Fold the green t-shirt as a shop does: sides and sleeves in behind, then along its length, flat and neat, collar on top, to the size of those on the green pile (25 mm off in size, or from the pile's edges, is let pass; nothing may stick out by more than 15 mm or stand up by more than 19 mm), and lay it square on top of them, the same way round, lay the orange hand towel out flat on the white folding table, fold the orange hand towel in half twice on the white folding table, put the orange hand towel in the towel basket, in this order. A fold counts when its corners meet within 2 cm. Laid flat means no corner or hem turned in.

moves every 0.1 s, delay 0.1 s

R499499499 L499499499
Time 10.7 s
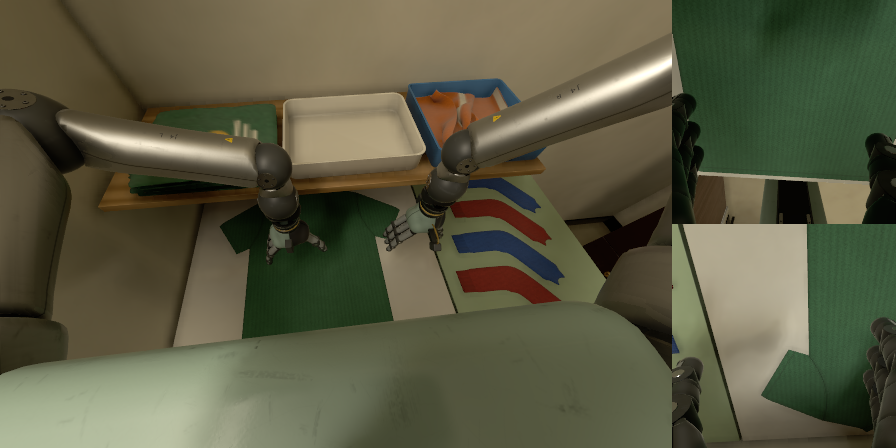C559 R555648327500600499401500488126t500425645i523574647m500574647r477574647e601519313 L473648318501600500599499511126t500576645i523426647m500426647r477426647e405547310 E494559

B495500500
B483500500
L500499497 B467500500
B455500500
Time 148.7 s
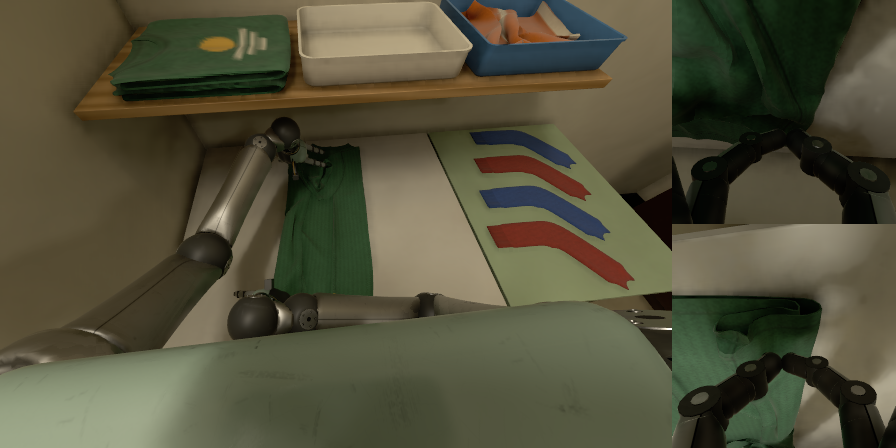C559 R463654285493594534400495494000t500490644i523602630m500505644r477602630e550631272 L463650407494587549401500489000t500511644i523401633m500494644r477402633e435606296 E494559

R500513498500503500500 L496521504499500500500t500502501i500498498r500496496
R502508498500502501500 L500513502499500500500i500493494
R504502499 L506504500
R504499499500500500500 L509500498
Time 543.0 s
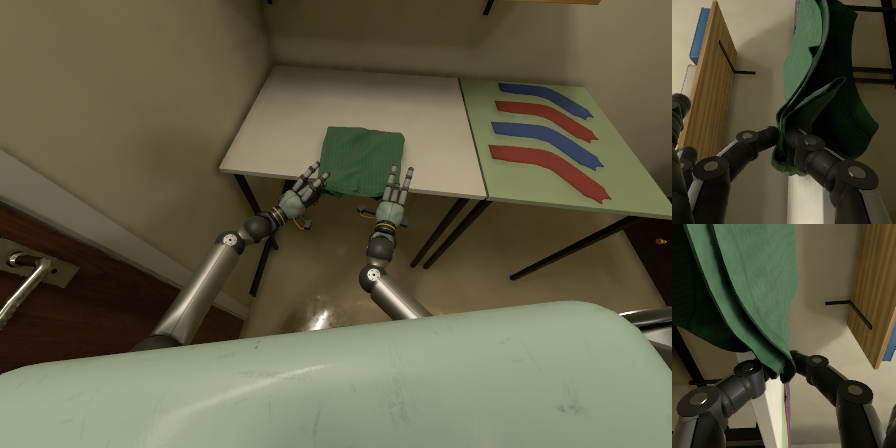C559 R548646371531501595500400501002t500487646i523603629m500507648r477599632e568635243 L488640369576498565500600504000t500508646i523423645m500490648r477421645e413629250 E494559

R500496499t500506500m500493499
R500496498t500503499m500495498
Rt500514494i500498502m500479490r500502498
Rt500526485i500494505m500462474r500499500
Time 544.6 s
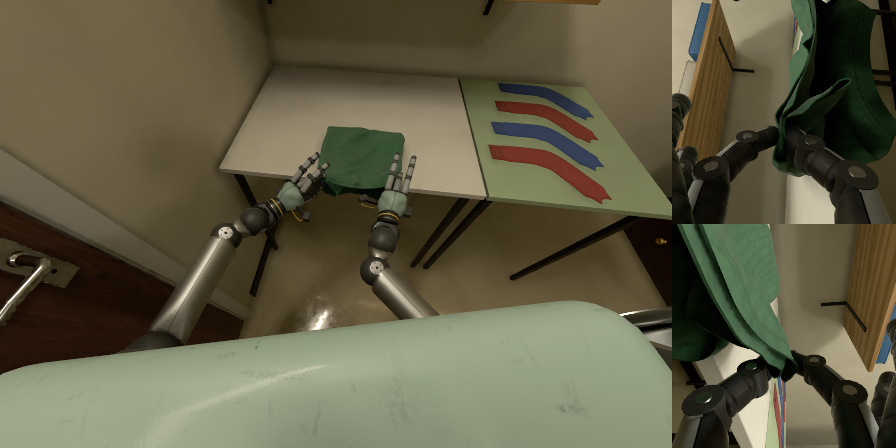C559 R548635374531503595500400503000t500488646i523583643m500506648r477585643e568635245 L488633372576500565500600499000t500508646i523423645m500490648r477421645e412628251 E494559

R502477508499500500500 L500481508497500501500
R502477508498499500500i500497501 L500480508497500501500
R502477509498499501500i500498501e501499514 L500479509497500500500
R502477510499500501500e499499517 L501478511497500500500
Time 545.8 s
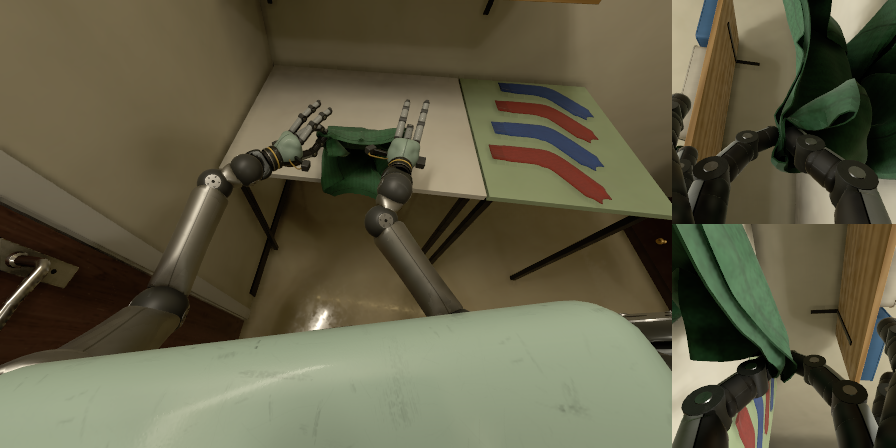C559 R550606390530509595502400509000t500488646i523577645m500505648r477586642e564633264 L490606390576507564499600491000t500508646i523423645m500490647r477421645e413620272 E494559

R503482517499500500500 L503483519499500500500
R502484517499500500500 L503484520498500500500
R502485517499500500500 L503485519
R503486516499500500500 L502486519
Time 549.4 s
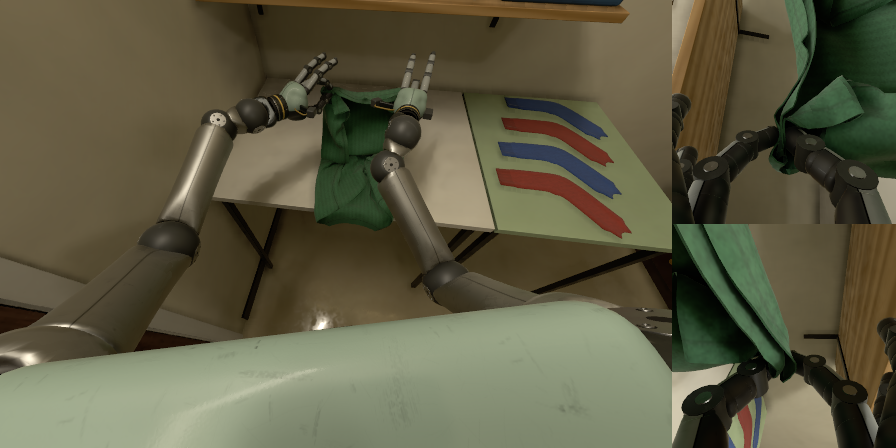C559 R553591413530513595502401513000t500488646i523577645m500505648r477586642e559624284 L493592415576510564499599486000t500508646i523423645m500490647r477421645e420601294 E494559

B542489500
B536491500
B527494500
B517496500
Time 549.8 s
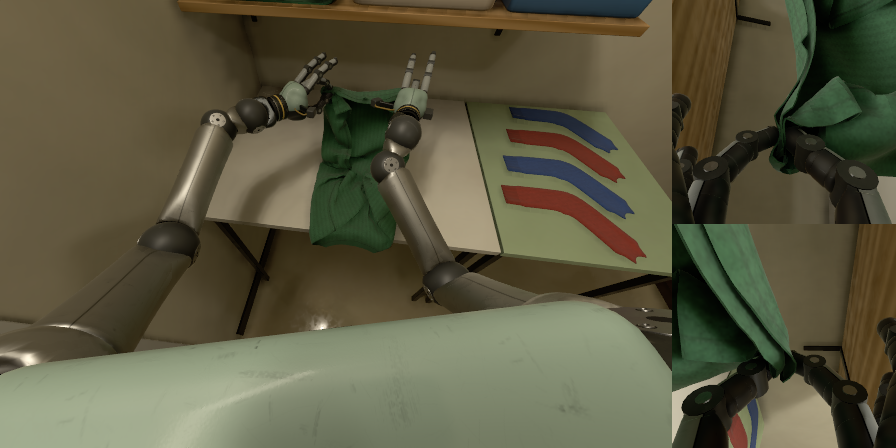C559 R553592412530513595502401513000t500488646i523577645m500505648r477586642e559624284 L493592414576510564499599486000t500508646i523423645m500490647r477421645e420601294 E494559

hold
hold
hold
hold
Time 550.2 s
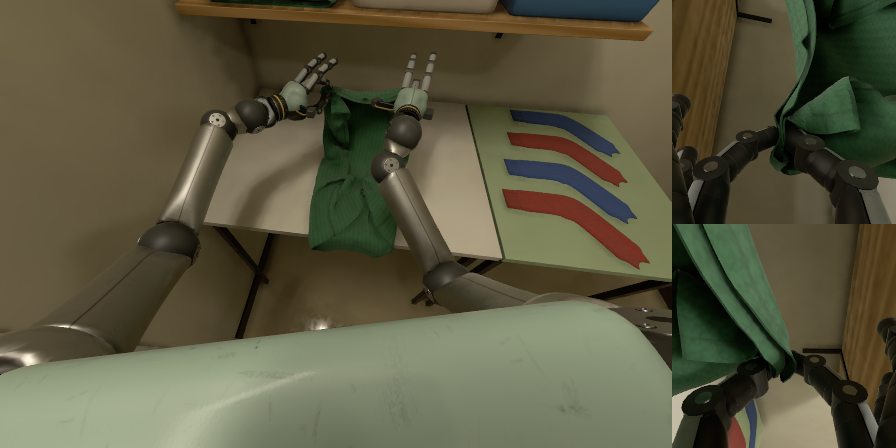C559 R553591412530513595502401513000t500488646i523577645m500505648r477586642e560624287 L493591414576510564499599486000t500508646i523423645m500490647r477421645e420601297 E494559

hold
hold
hold
hold
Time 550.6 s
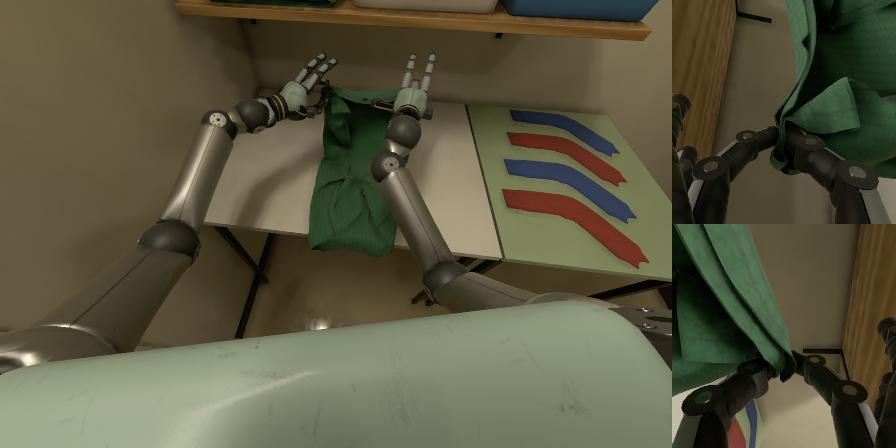C559 R553591413530513595502401513000t500488646i523577645m500505648r477587642e559624287 L493592414576510564499599486000t500508646i523423645m500490647r477421645e420601297 E494559

hold
hold
hold
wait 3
B506498500
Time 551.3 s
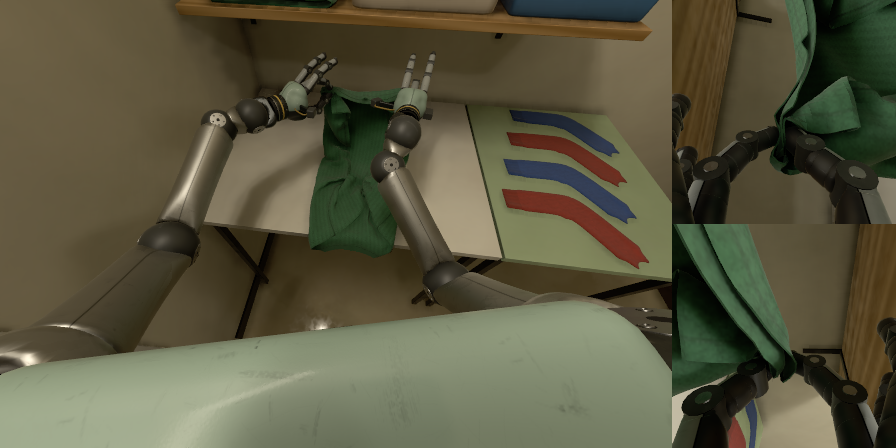C559 R553591413530513595502401513000t500488646i523577645m500505648r477587642e559624287 L493592415576510564499599486000t500508646i523423645m500490647r477421645e420601297 E494559

B518496500
B531493500
B540490500
B542489500
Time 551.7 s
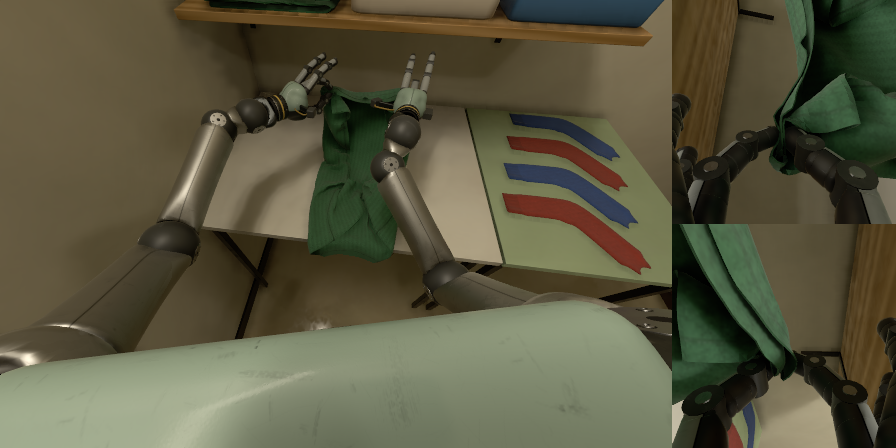C559 R553591414530513595502401513000t500488646i523577645m500505648r477587642e560624291 L493591416576510564499599486000t500508646i523423645m500490647r477421645e421601301 E494559

B540490500
B534492499
B523495499
B509498500
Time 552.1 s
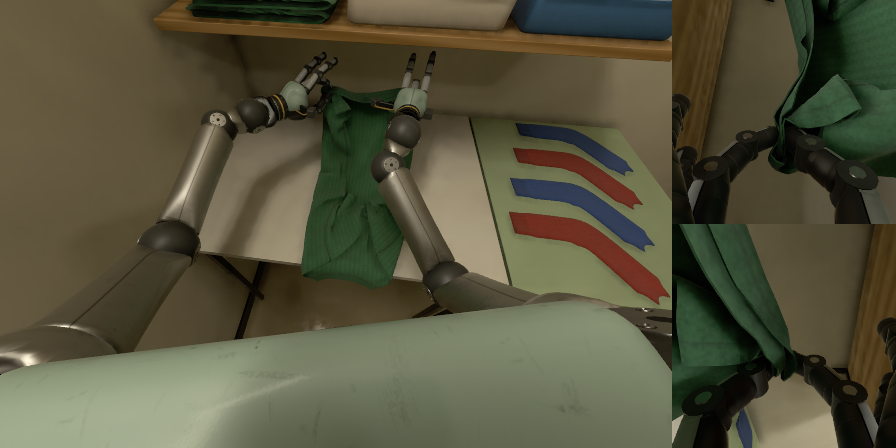C559 R553592412530513595502401513000t500488646i523577645m500505648r477587642e559624286 L493592414576510564499599486000t500508646i523423645m500490647r477421645e420601296 E494559

hold
hold
hold
hold
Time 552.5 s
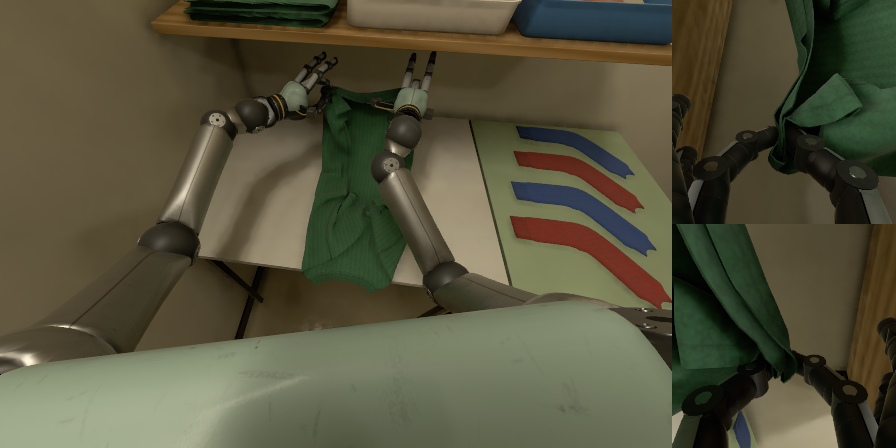C559 R553591412530513595502401513000t500488646i523577645m500505648r477587642e560624287 L493591414576510564499599486000t500508646i523423645m500490647r477421645e420601297 E494559

hold
hold
hold
hold
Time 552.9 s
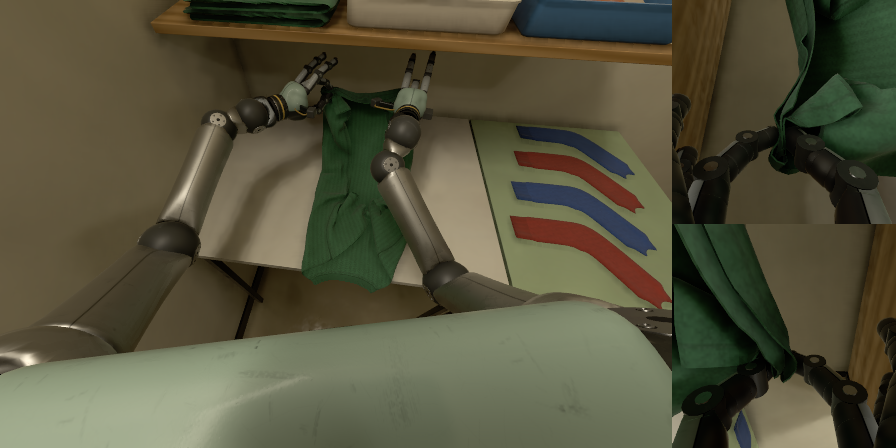C559 R553591412530513595502401513000t500488646i523577645m500505648r477587642e559624287 L493592414576510564499599486000t500508646i523423645m500490647r477421645e420601297 E494559

hold
hold
R500499499 L500499498
R499499497 L499498497 B502501499
R498498496 L499499495 B503501498
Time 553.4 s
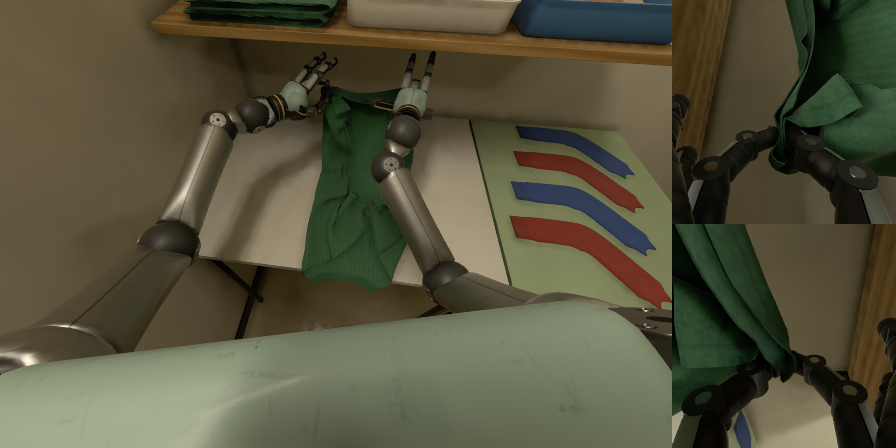C559 R553591412530513595502401513000t500488646i523577645m500505648r477587642e559624287 L493592414576510564499599486000t500508646i523423645m500490647r477421645e420601297 E494559

R498499496500499500500 L498499494500499500500 B505501497
R498499495 L498500493 B506502496
R498499494500499500500 L498499492500499500500 B508503495
R496499493 L496499491 B509503495
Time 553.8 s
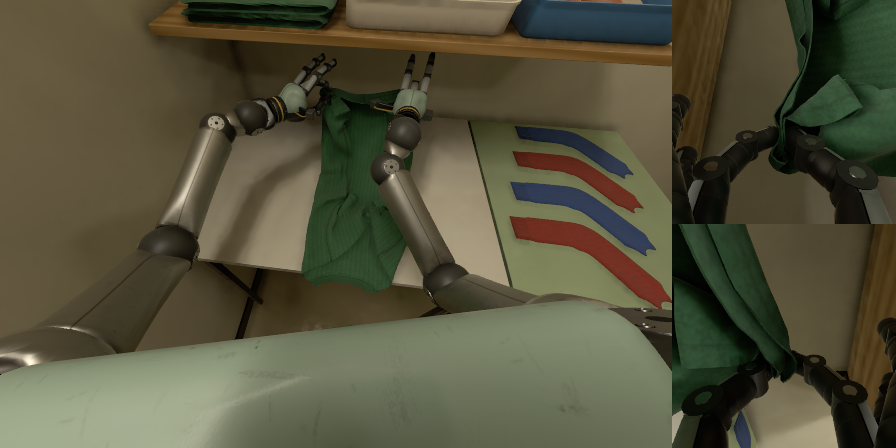C559 R553591411529513595502401513000t500488646i523577645m500505648r477587642e559625286 L492592412576510565499599486000t500508646i523423645m500490647r477421645e419603295 E494559

R496499491500499500500 L495499489500499500500 B510503494
R496500491500499500500 L495499488500499500500 B510504494
R496499490500498500500 L496498487500498500500 B511504493
R495498489 L496499486 B513504492
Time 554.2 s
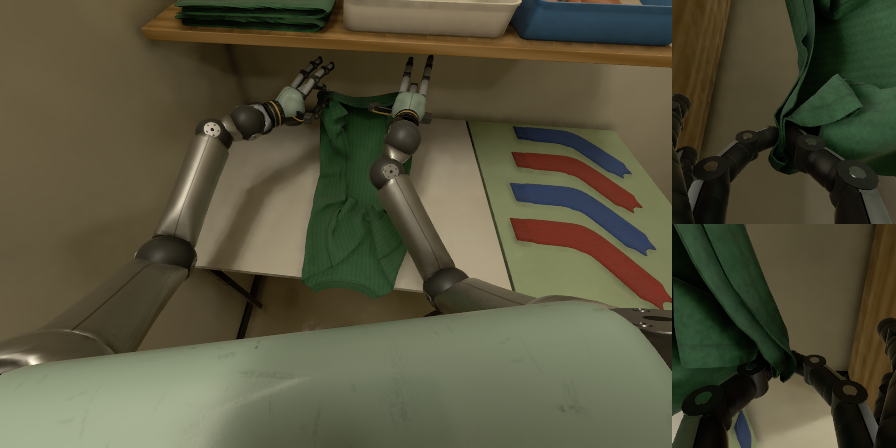C559 R551592407527513595502401513000t500488646i523577645m500505648r477587642e560626284 L490592408574510566499599486000t500508646i523423645m500490647r477421645e417607291 E494559

R495499489500498500500 L496500485501498500500 B514504492
R495500490 L495500486 B514505491
R495499489501498500500 L495499484500498500500 B515505491
R495498487501498500500 L495498483 B515505491
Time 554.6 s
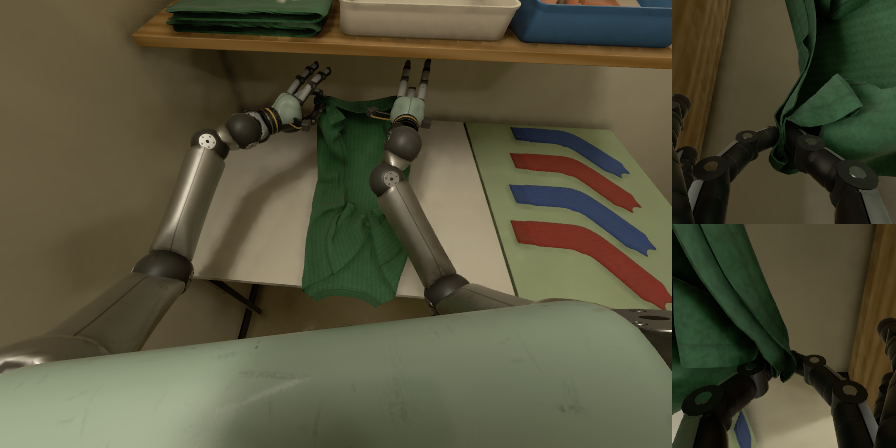C559 R548591403525513596502401513000t500488646i523577645m500505648r477587642e560628281 L488592402573510568499599486000t500508646i523423645m500490647r477421645e414612285 E494559

R496499487500498500500 L495499483500498500500 B515505491
R495499488500498500500 L495499483500498500500 B516505490
R495499488500498500500 L496499483 B516506490
R495499488 L496499484500498500500 B516506490
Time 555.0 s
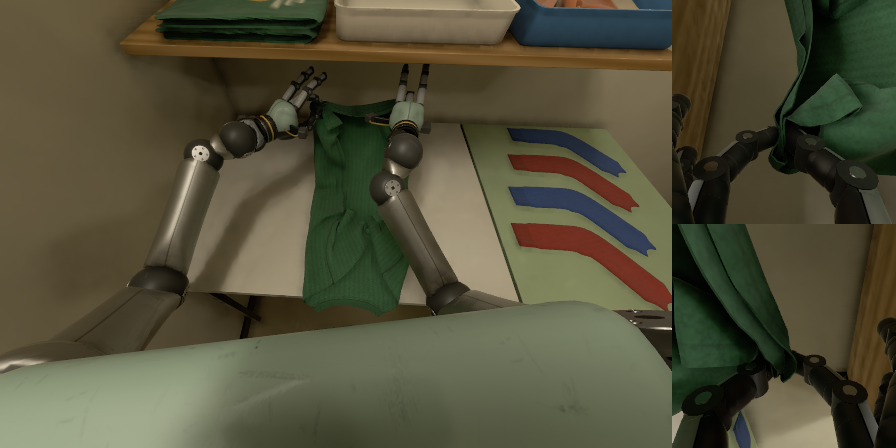C559 R546591398521513597501401513000t500488646i523577645m500505648r477587642e561629277 L486591395571510570500599486000t500508646i523423645m500490647r477421645e412615280 E494559

R495499487500498500500 L495499484 B515505491
R495499487 L496498483500498500500 B515505491
R497499488500498500500 L497499484500498500500 B515505491
R496498489500498500500 L497500485 B514504491
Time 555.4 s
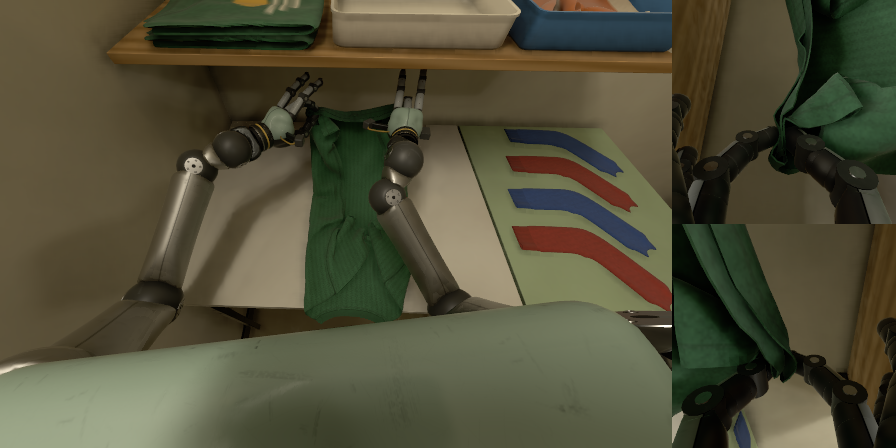C559 R544591393519513597501401513000t500488646i523577645m500505648r477587642e561631274 L484591388568510572500599486000t500508646i523423645m500490647r477421645e410619274 E494559

R496500489 L496499486501499500500 B513504492
R497499489500499500500 L497499486501498500500 B513504493
R497498490500498500500 L497499487500498500500 B512504493
R498499492 L498499489 B510504493
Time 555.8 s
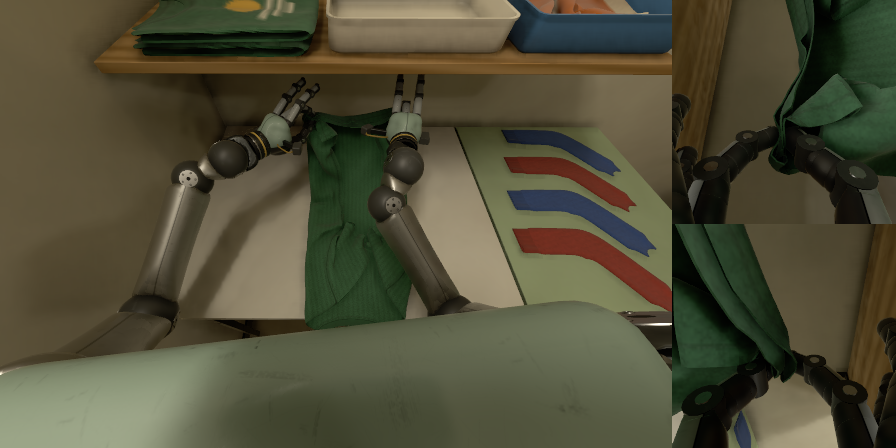C559 R542591389516513598500401513000t500488646i523577645m500505648r477587642e562632271 L482592382567510574501599486000t500508646i523423645m500490647r477421645e408621268 E494559

R499500492 L499499490500499500500 B509504494
R498499492501499500500 L499499490 B508503495
R498498494 L499499492500499500500 B507502496
R499499495 L499499494 B506502497
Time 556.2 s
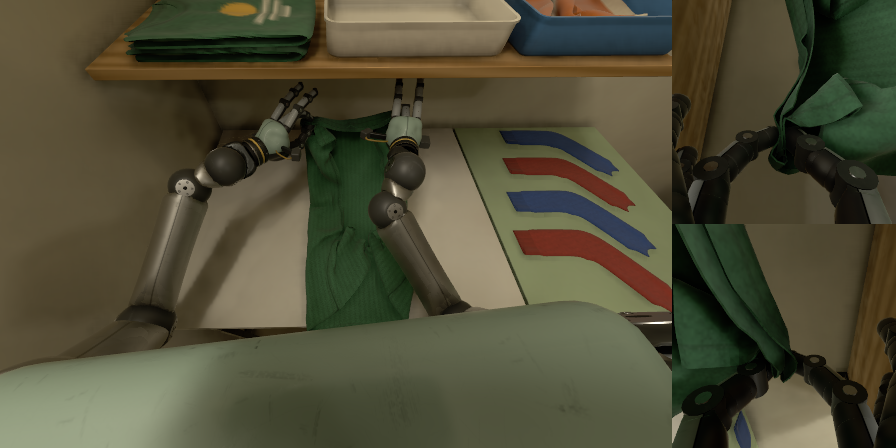C559 R541591386515513598500401513000t500488646i523577645m500505648r477587642e563632268 L482592379566510575501599486000t500508646i523423645m500490647r477421645e408622264 E494559

L500499495 B504501498
R499500497 L500499496 B502501498
R500499497500499500500
hold
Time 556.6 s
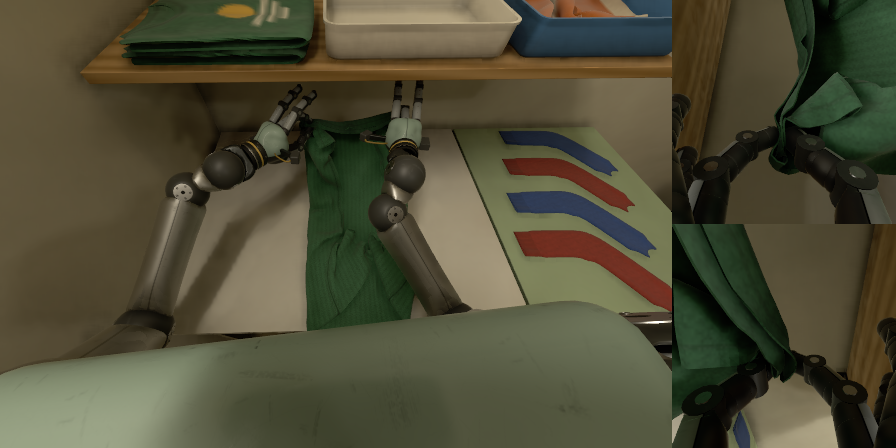C559 R541591385515513598500401513000t500488646i523577645m500505648r477587642e562632267 L481592377565510575501599486000t500508646i523423645m500490647r477421645e407622263 E494559

L500499499
hold
hold
hold
hold
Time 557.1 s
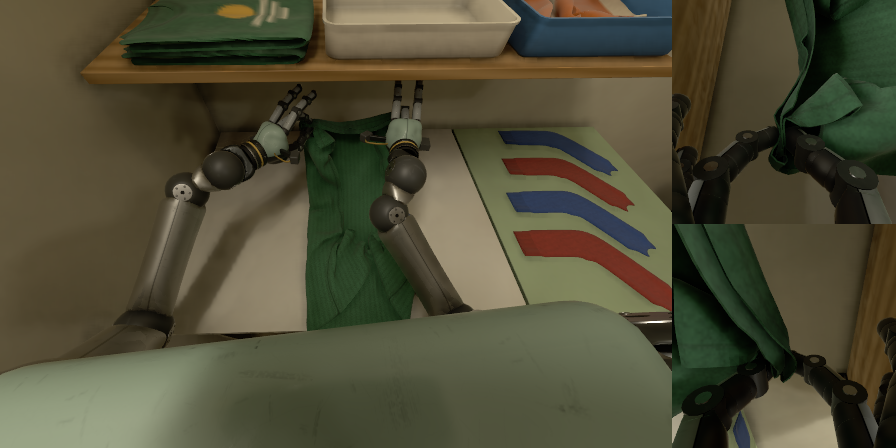C559 R541591385514513598500401513000t500488646i523577645m500505648r477587642e563632267 L481592377565510575501599486000t500508646i523423645m500490647r477421645e407622263 E494559

hold
R500505504499500500500 L500504505498499500500
R500510508497500500500 L500510510497499500500
R501512511496500500500 L500512513496499501500
R500512511497500500500 L500512513496498501500
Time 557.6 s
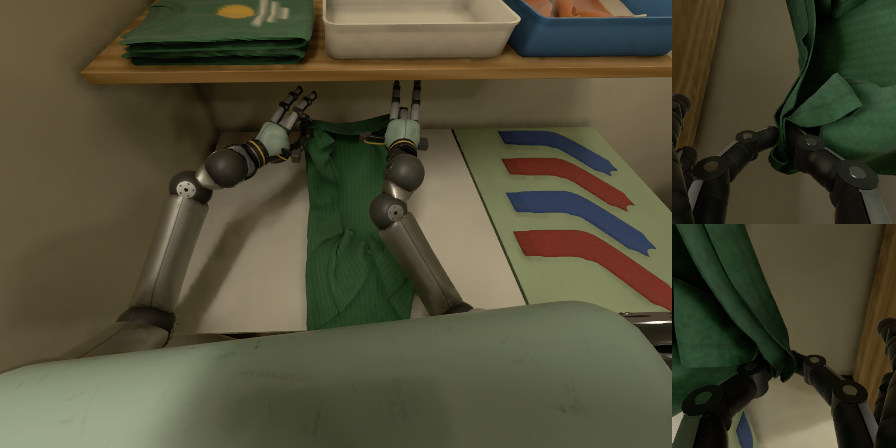C559 R541594387514516598500401516000t500488646i523577645m500505648r477587642e563632268 L481595380565512575501598483000t500508646i523423645m500490647r477421645e408622264 E494559

R500513510497500500500 L500512513496498501500
R501513510496500500500 L500513513496498500500
R501513510496500500500 L500513513496498500500
R500514511496501500500 L500514513495498501500
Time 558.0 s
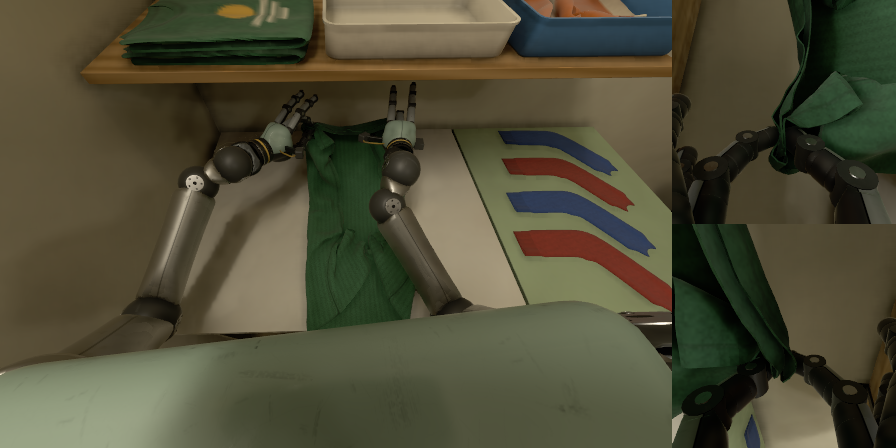C559 R541601393514522597500402522000t500488646i523577645m500505648r477587642e563631270 L481601387562518576501597476000t500508646i523423645m500490647r477421645e410621269 E494559

R500515511496501500500 L499514513495498501500
R500515511495500500500 L499515513495498501500
R500514511493500500500 L500515513494498501500
R500514511492500500500m500452459 L500515514493497501500
